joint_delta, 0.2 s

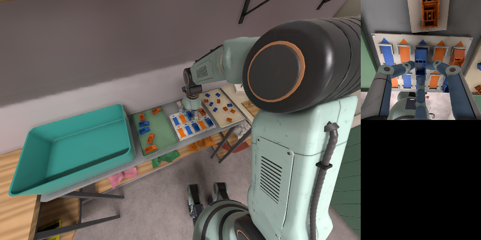R joints -15 21 101 -4 48 116, 453 126 47, 0 0 -100, -14 -99 0, 27, tips 0 -22 146, 18 11 146, -20 11 146. Torso joints 174. Camera 50 205 592, 56 -3 -83, -6 -100 0

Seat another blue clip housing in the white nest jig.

R501501501495498516485t500502499i497498499m503499499
